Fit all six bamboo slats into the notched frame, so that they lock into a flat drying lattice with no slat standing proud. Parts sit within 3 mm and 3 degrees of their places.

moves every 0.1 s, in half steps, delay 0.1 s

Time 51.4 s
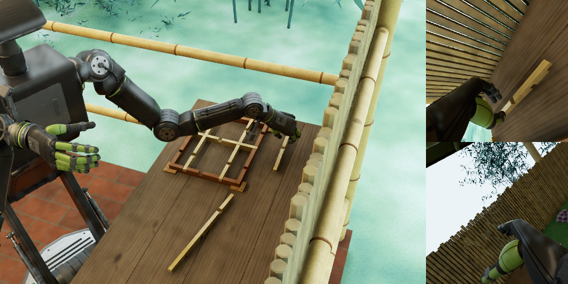C542 R427676456596511525526485405096t515488623i521606624m504606625r487607622l472604602e351737429 L555791584517588545406500535025t515473624i524433625m506433625r490459565l479462560e452764572

L500526508
L500528506
L499524501
L497514500
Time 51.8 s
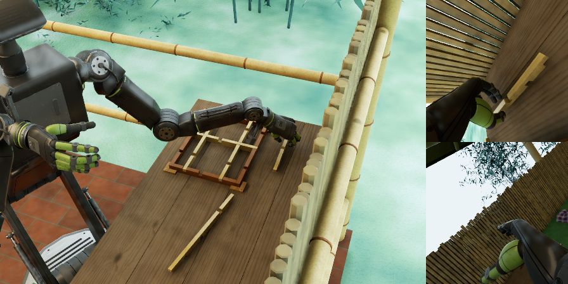C542 R427676456596511525526485405096t515488623i521606624m504606625r487607622l472604602e351737429 L556798586517588545406500535025t515473624i524433625m506433625r490459565l479462560e451765573

L497506500
L497500500
hold
hold
Lt500495500i500510500m500510500
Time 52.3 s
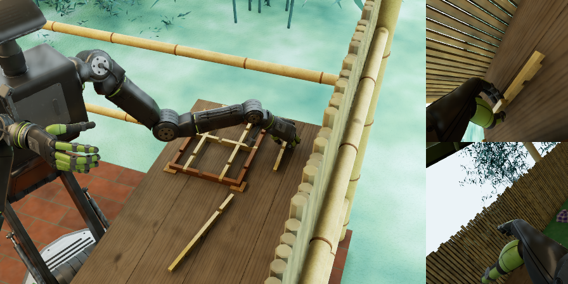C542 R427676456596511525526485405096t515488623i521606624m504606625r487607622l472604602e351737429 L556799586517588545406500535025t515473624i524433625m506433625r490459565l479462560e451765573

hold
Lt500495500i500505500m500505500
Lt500495500i500503500m500503500
Lt500495500
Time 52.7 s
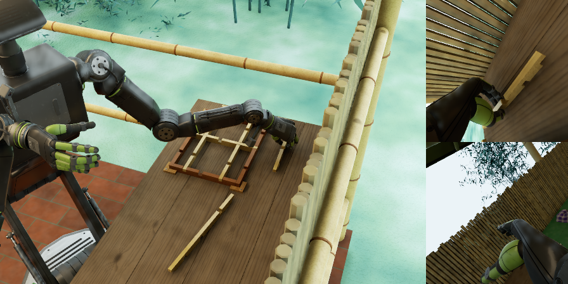C542 R427676456596511525526485405096t515488623i521606624m504606625r487607622l472604602e351737429 L556799586517588545406500535012t515468625i524441625m506441625r490459565l479462560e451765573

Lt500499500i500501500m501500500
Lt501486495i499507497m500506497r500500499l500499498
Lt503473488i497513494m499512493r499500497l501500497
Lt503473488i497514494m499513493l501500497
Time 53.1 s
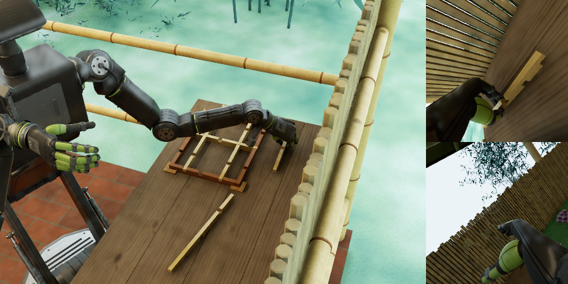C542 R427676456596511525526485405096t515488623i521606624m504606625r487607622l472604602e351737429 L555799586517588545406500535008t515465624i524443625m506442625r490459565l479461559e451765573

Li497514495m499514494r500500497l501500497
Lt504472487i497516494m499515493r500500497
Ll500500497
Lt503475489i498515494m500513493r500500497
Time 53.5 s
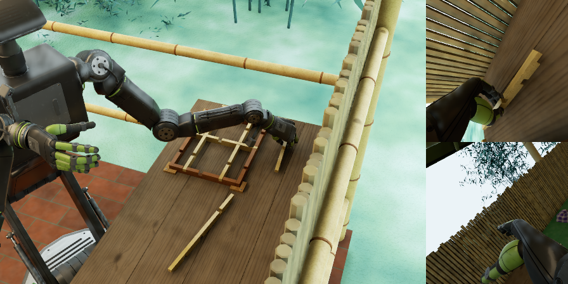C542 R427676456596511525526485405096t515488623i521606624m504606625r487607622l472604602e351737429 L556799586517588545406500535006t515464624i522443625m505443625r490459561l479461556e451765573

Ll502502503
Lm501512494
Ll502502504
Ll502502503
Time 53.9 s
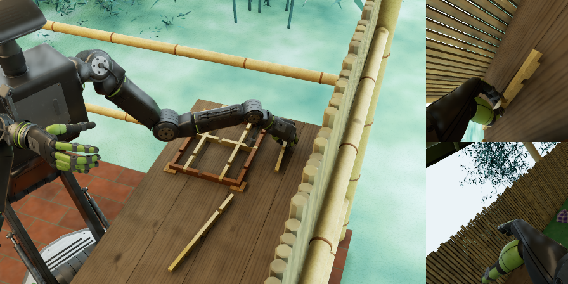C542 R427676456596511525526485405096t515488623i521606624m504606625r487607622l472604602e351737429 L556799586517588545406500535006t515464624i524443625m507443625r490459559l480463557e451765573

Li497514494l502502503
hold
hold
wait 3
L497478500
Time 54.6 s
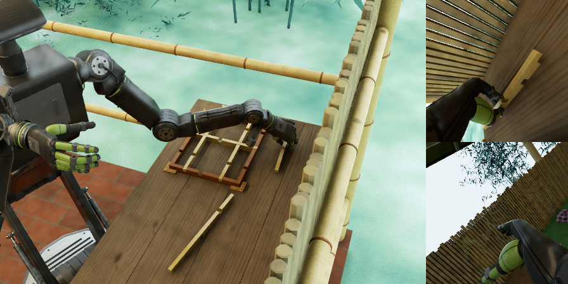C542 R427676456596511525526485405096t515488623i521606624m504606625r487607622l472604602e351737429 L556799586517588545406500535006t515464624i523443625m507443625r490459559l481465560e451765573

L496460501500502500500
L485442508500512500500
L469438514500526500500
L458446522500538500500e476512543
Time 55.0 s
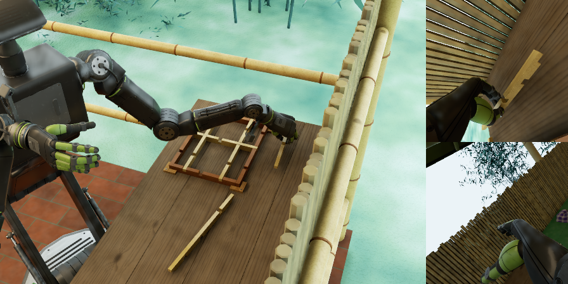C542 R427676456596511525526485405096t515488623i521606624m504606625r487607622l472604602e351737429 L555792586518588544408500538006t515464624i523443625m507443625r490459559l481465560e451765574

L450460526500546500500
L450470526497548500500
L450478526497548500500
L450484526499548501500
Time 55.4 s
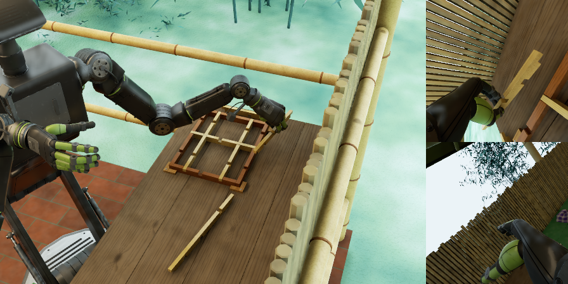C542 R426676456596511525526485405096t515488623i521606624m504606625r487607622l472604602e350737429 L546783591531588537424500565006t515464624i523443625m507443625r490459559l481465560e445768585

L450488528500550500500
L450490528497550500500
L452490527497548500500
L452494527499548501500e489490539
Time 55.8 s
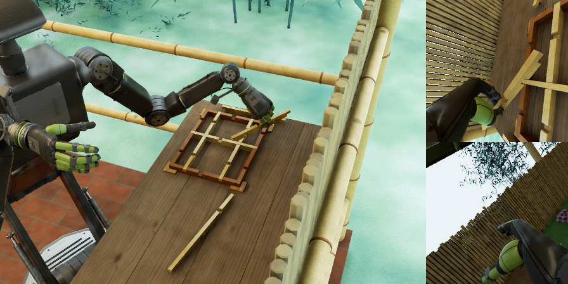C542 R427676456596511525526485405096t515488623i521606624m504606625r487607622l472604602e350737429 L536781596543588523452501588006t515464624i523443625m507443625r490459559l481465560e440767597

L452498527499548501500e492488536
L452500527499548501500e492484536
L452502527499548501500e495482537
L452506527499548501500
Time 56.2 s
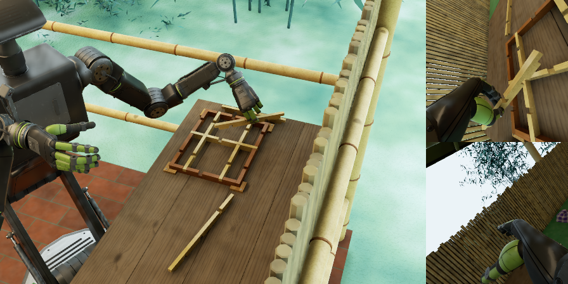C542 R427676456596511525526485405096t515488623i521606624m504606625r487607622l472604602e350737429 L525781601548588504490501600006t515464624i523443625m507443625r490459559l481465560e437764607

L453510526499548501500e493474544
L458512525500544500500e487466555
L460518525500540500500e486464556
L466524519499534501500e489468545
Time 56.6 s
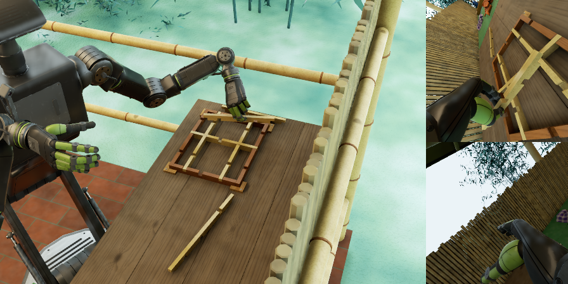C542 R427676456596511525526485405096t515488623i521606624m504606625r487607622l472604602e350737429 L517783606546588489521501598006t515464624i523443625m507443625r490459559l481465560e435760615

L474526516499526501500e494474532
L484522509500516500500e496486517
L491518502
L496510498500502500500
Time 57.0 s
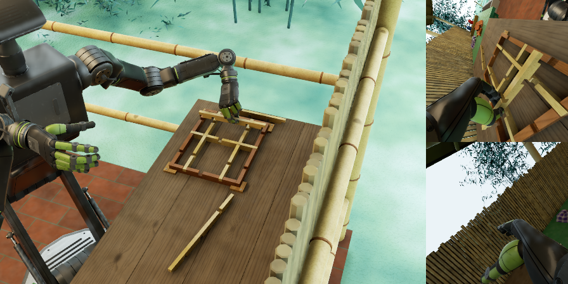C542 R427676456596511525526485405096t515488623i521606624m504606625r487607622l472604602e350737429 L511789609543588480540502591006t515464624i523443625m507443625r490459559l481465560e433755622

L497502500
hold
hold
hold
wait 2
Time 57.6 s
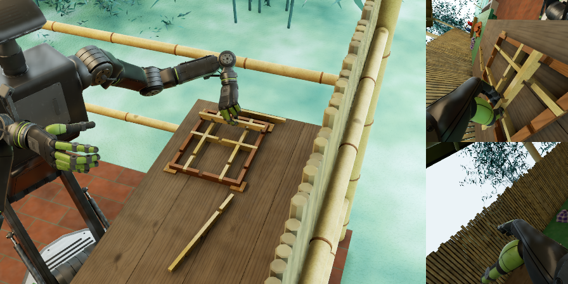C542 R427676456596511525526485405096t515488623i521606624m504606625r487607622l472604602e350737429 L511791609543588479541502591006t515464624i523443625m507443625r490459559l481465560e433755622

L498502504499502501500
L498508507497502503500
L500514506
L499514501
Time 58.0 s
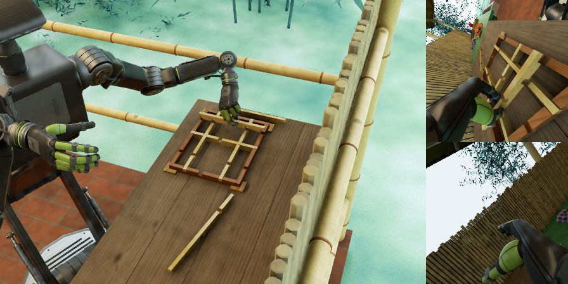C542 R427676456596511525526485405096t515488623i521606624m504606625r487607622l472604602e350737429 L511792610541588478542504591006t515464624i523443625m507443625r490459559l481465560e434754622

L497510500
L497506500
hold
L497498500
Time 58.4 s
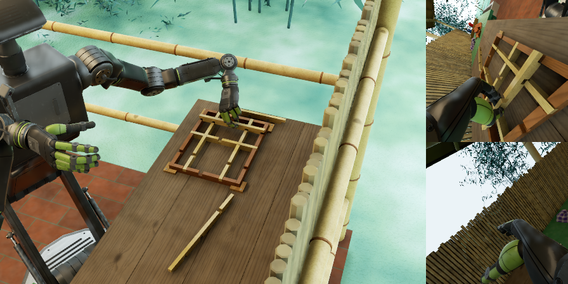C542 R427676456596511525526485405096t515488623i521606624m504606625r487607622l472604602e350737429 L511795610541588478542503591006t515464624i523443625m507443625r490459559l481465560e434754622

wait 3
L497498500
L497500500499502501500
L497502500
L497504500
L497508500
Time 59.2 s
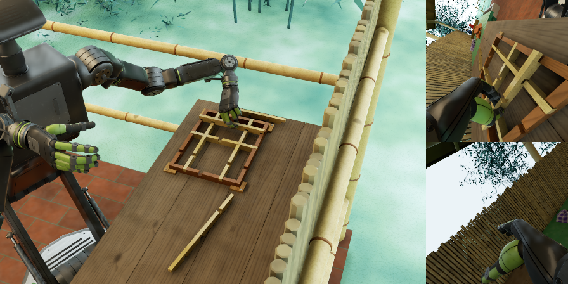C542 R427676456596511525526485405096t515488623i521606624m504606625r487607622l472604602e350737429 L511796610540589477542504590006t515464624i523443625m507443625r490459559l481465560e435754621

L499508499
L499508499
L497506500
L497506500
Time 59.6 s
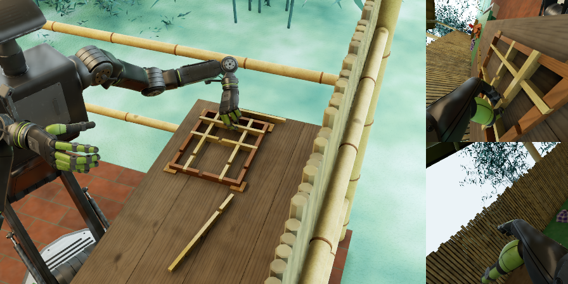C542 R427676456596511525526485405096t515488623i521606624m504606625r487607622l472604602e350737429 L511798610540589477542504591006t515464624i523443625m507443625r490459559l481465560e435755621

L497504500
L497502500
hold
hold
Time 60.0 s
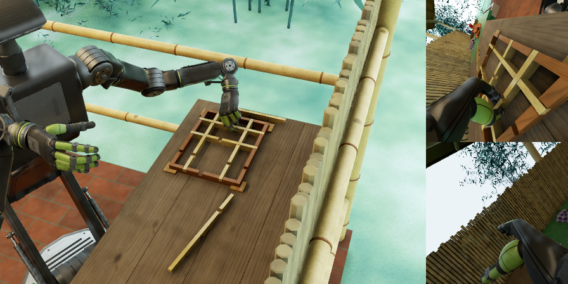C542 R426676456596511525526485405096t515488623i521606624m504606625r487607622l472604602e350737429 L511799610541588477542504591006t515464624i523443625m507443625r490459559l481465560e435755621

L499500499t501487495i499507497m499506497l499500500
Lt501500500i500501500m500501500l500499500
Lt500502500i500498500m500498500l501500500
Lt500504500i500496500m500496500l501500500
Lt500508500i500491500m500491500r500500502l500499500
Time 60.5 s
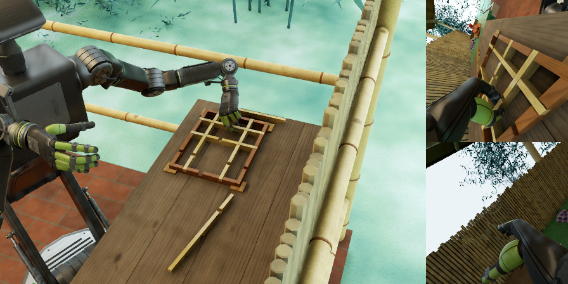C542 R426676456596511525526485405096t515488623i521606624m504606625r487607622l472604602e350737429 L511799610540589477542504591011t515467624i523441625m507441625r490459559l481465560e435755621

Lt500508500i500491500m500491500r500501503l499498499
Lt500504500i500494500m500494500r500502503l499497500
Li501498500r500501503l499498499
Li501500500l500498499
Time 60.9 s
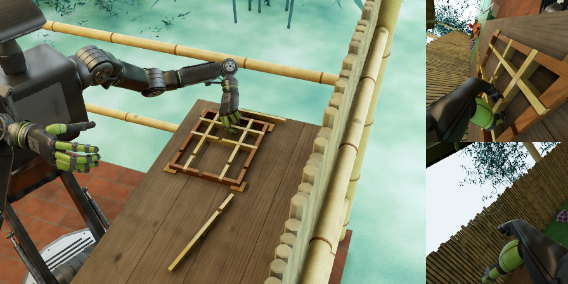C542 R427676456596511525526485405096t515488623i521606624m504606625r487607622l472604602e350737429 L511800610540589477542504591026t515474624i523433625m507433625r490461562l479463560e435755621

Lr500500502l500499500
L497490500r500500502l500499500
L497478500
L494466484500506500500
L490458458500518500500r500499501e501488510
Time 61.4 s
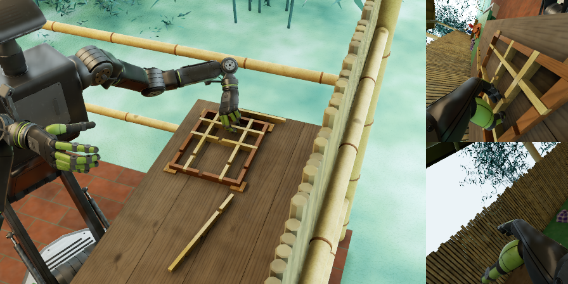C542 R427676456596511525526485405096t515488623i521606624m504606625r487607622l472604602e350737429 L511798610540589477542504591025t515473624i524433625m507433625r490461565l479462559e435755621

L485462430501530499500e503478519
L480470408503540500500e512476513
L476478398501544501500e521478505
L476480395500544500500e531476499
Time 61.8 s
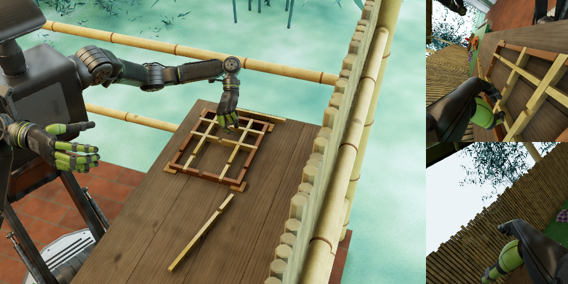C542 R426676456596511525526485405096t515488623i521606624m504606625r487607622l472604602e350737429 L508791596535589471560503580025t515473624i524433625m507433625r491460565l479461559e436751624

L476484395500546500500e538484485
L478486394500546500500e546480480
L478488394500546500500e554474476
L478488394500546500500e556480463
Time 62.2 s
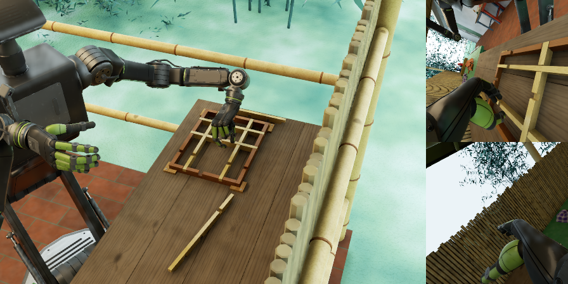C542 R427676456596511525526485405096t515488623i521606624m504606625r487607622l472604602e350737429 L503788573523589462583503556025t515473624i524433625m507433625r491460565l479461559e443747622

L476488392499546499500e555492448
L476490392499546499500e557492438
L476492392499546499500e558490430
L478494394500544500500e556496418
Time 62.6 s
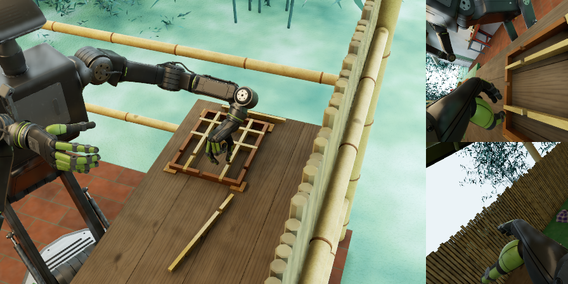C542 R427676456596511525526485405096t515488623i521606624m504606625r487607622l472604602e350737429 L497786550509590457597502525025t515473624i524433625m507433625r491460565l479461559e455744611

L476496392500544500500e550496406
L476496392499546499500e547490399
L476496392500546497500e541484393
L475500391500546497500e537478386
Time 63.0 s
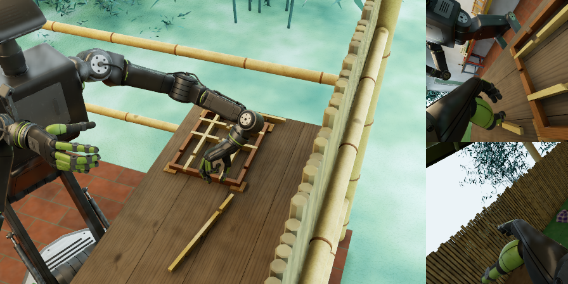C542 R427676456596511525526485405096t515488623i521606624m504606625r487607622l472604602e350736429 L492786527494590456600502491025t515473624i524433625m507433625r491460565l479461559e466742592

L475500394499544499500e528474381
L479502401499540499500e515478376
L481506413500536497500e504476384
L483510430500530497500e496480399
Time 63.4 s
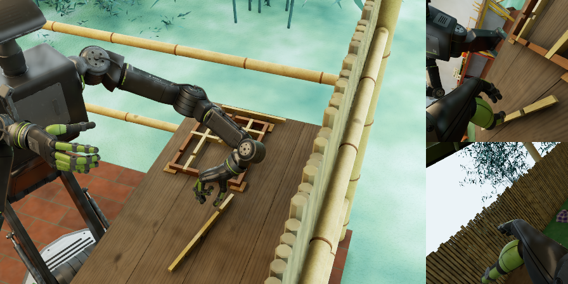C542 R427676456596511525526485405096t515488623i521606624m504606625r487607622l472604602e351736429 L486787502480590461590501456025t515473624i524433625m507433625r491460565l479461559e472736561

L486510451500520497500
L490512471500512500500
L495508488500506500500
L497502497
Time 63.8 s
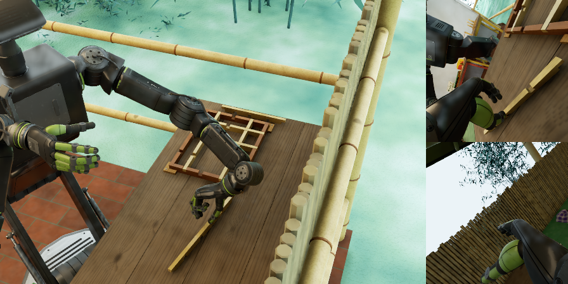C542 R426676456596511525526485405096t515488623i521606624m504606625r487607622l472604602e351736429 L484790492476590464583501445025t515473624i524433625m507433625r491460565l479461559e471735550

hold
hold
hold
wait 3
L499510499
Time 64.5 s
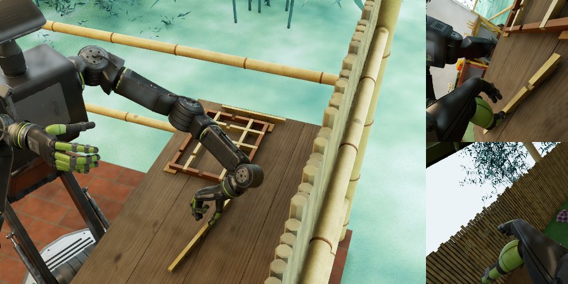C542 R427676456596511525526485405096t515488623i521606624m504606625r487607622l472604602e351736429 L484790492475590464583501444025t515473624i524433625m507433625r491460565l479461559e470735549

L500524497
L500532497499498499500
L499534499
L500526500
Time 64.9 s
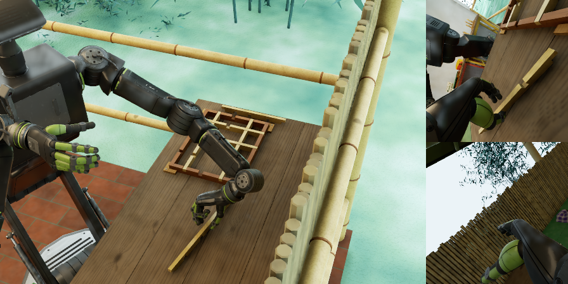C542 R427676456596511525526485405096t515488623i521606624m504606625r487607622l472604602e351736429 L485797491476590464583500445025t515473624i524433625m507433625r491460565l479461559e469736546

L497516500
L497506500
hold
hold
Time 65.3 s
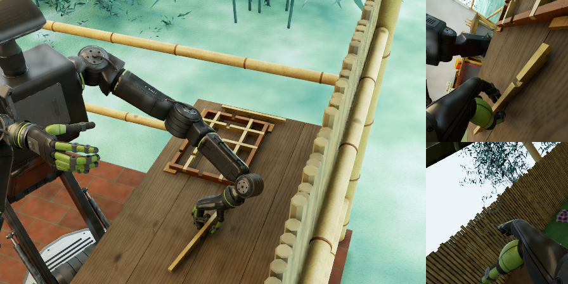C542 R426676456596511525526485405096t515488623i521606624m504606625r487607622l472604602e351736429 L485800491476590464583500445025t515473624i524433625m507433625r491460565l479461559e468737544

hold
Lt500490500i500510500m500510500
Lt501492499i499505499m499504499l500499500
Lt500498500i500504500m500503500
Lt500498500i500504500m500504500
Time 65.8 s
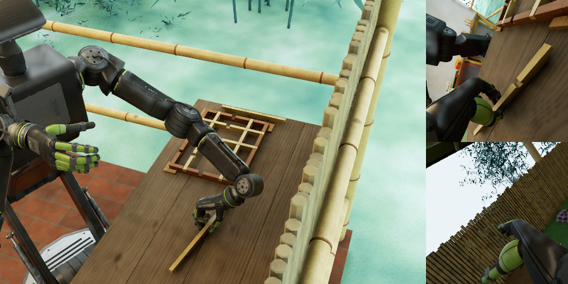C542 R426676456596511525526485405096t515488623i521606624m504606625r487607622l472604602e351736429 L485800491476590464583500445012t515466624i524439625m506439625r490460565l479461559e468737544

Lm500503501
Lm500505500
Lt499500500m500501499
Lt501484494i498509496m499508496r500500499l500500499
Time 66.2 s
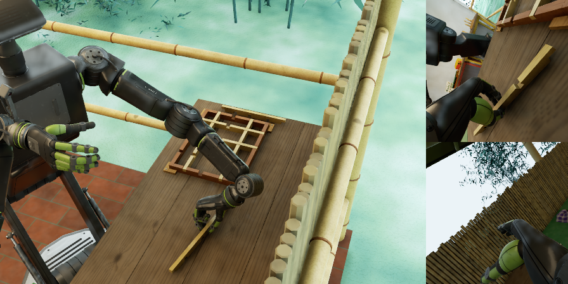C542 R426676456596511525526485405096t515488623i521606624m504606625r487607622l472604602e351736429 L485800491476590464583500445010t515467624i524442626m506441626r490460566l479461559e468737544

Lt504470486i497516493m499514492r500500497l500500497
Lt505465483i496518492m499516492l501500497
Lt505465482i496518492m499517491r500500497
Lr500500497l501499498
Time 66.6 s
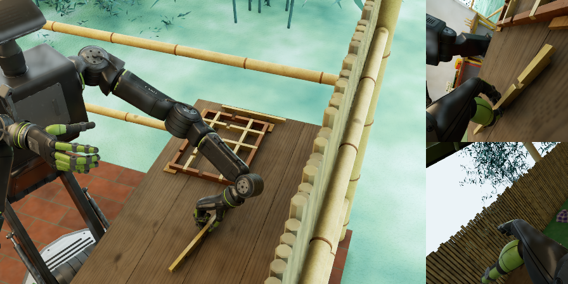C542 R427676456596511525526485405096t515488623i521606624m504606625r487607622l472604602e351736429 L485800491476590464583500445006t515464623i523443625m507443624r491460563l479461557e468737544

Lt505468484m498516492l500500498
Lt504471486i498517493m497515493r500500497l500500498
Lt504474488i498515494m496513494r499500497l500500498
Lm496513493l502502503
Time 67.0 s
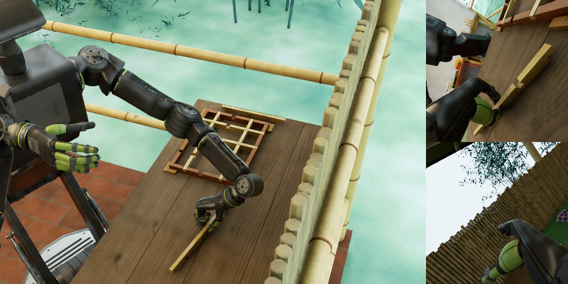C542 R427676456596511525526485405096t515488623i521606624m504606625r487607622l472604602e351736429 L485800491476590464583500445006t515464623i523443625m508442625r491460560l479460554e468737544

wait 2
Ll502502503
Lt503474488l502502503
Ll502502503
hold
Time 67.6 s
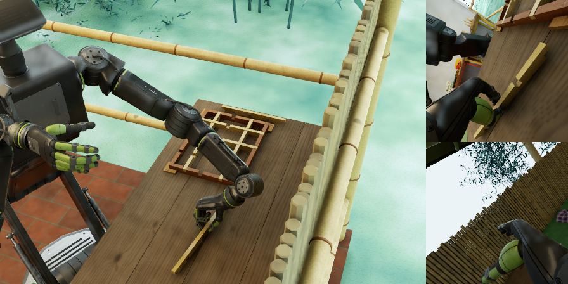C542 R427676456596511525526485405096t515488623i521606624m504606625r487607622l472604602e351736429 L485800491476590464583500445006t515464623i522443625m507443625r490460559l481464559e468737544

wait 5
Le493506493
L497494503
L497478503
L498462507500496500500
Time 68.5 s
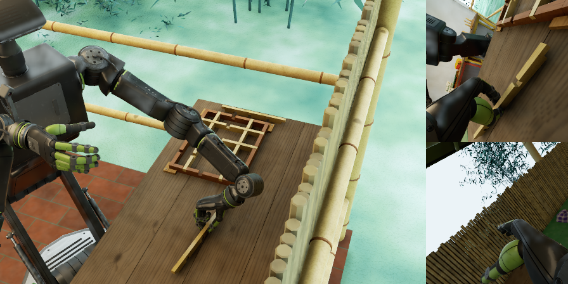C542 R427676456596511525526485405096t515488623i521606624m504606625r487607622l472604602e351736429 L485800491476590464583500445006t515464623i522443625m507443625r490460558l481465560e467738544

L498452518500482500500e513512553
L498450537501466501500e511524584
L502458550500456500500
L501468552500452500500
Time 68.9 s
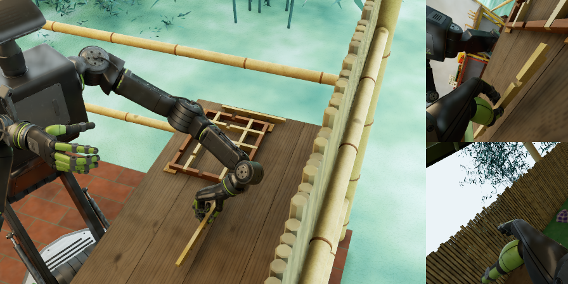C542 R426676455596511525526485405096t515488623i521606624m504606625r487607622l472604602e351736429 L485791494481590461590500456006t515464623i522443625m507443625r490460558l481465560e469740556

L501476552500450500500
L500480551500450503500
L499484550500450503500
L499486550500450500500
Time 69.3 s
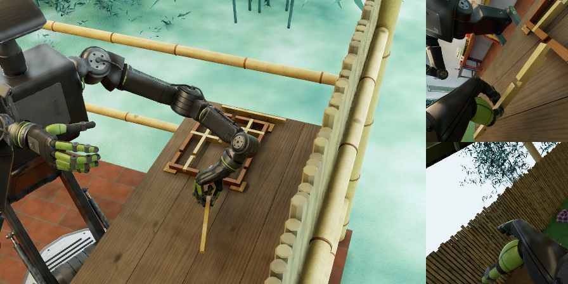C542 R427676456596511525526485405096t515488623i521606624m504606625r487607622l472604602e351737429 L487785507498590457600501496006t515464623i522443625m507443625r490460558l481465560e468743584

L500488551500450500500
L500488551499450501500
L500490551499450501500
L502490550500448500500
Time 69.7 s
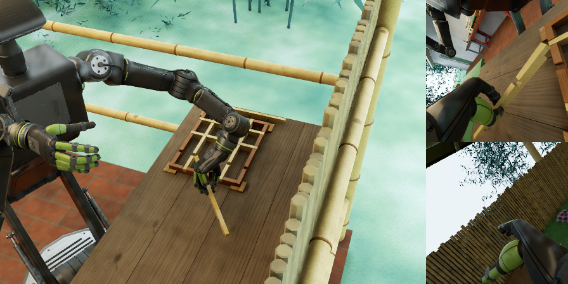C542 R427676456596511525526485405096t515488623i521606624m504606625r487607622l472604602e351737429 L488783518514590459594501533006t515464623i522443625m507443625r490460558l481465560e463739606

L502492550500448500500e475436586
L500492548500452500500e480418577
L499494538500460500500
L500496530500468500500e488438538
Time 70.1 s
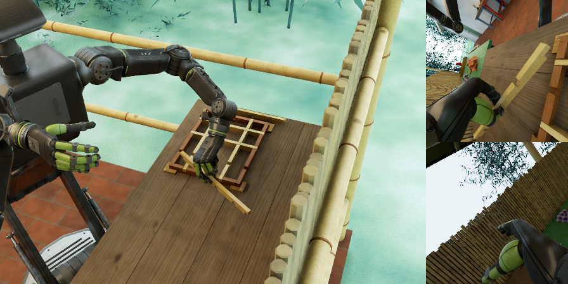C542 R427676456596511525526485405096t515488623i521606624m504606625r487607622l472604602e350737429 L489782528526590466578501562006t515464623i522443625m507443625r490460558l481465560e459727619

L499496525499472501500e483460532
L498498528499470501500e468496534
L498498537500462500500e444542539
L500496548501454499500
